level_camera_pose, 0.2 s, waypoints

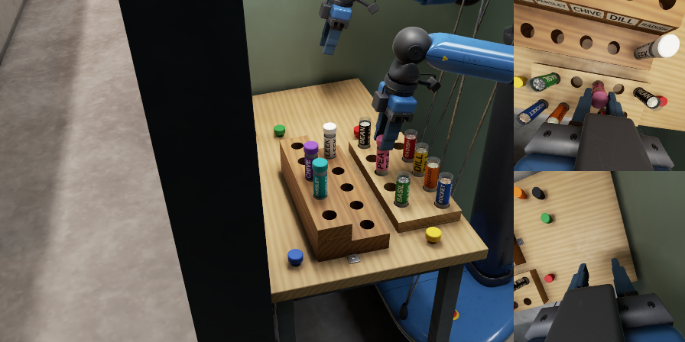R 142 658 1442, -29 96 -2, -8 0 100, 44. L 229 712 1043, -20 98 -4, -19 0 98, 29. Base. Camera 832, -5 60 80, 100 8 0
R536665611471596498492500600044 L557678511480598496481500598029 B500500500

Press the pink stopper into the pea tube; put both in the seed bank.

R535664611472596497492500600044 L557670510480598496481500598020
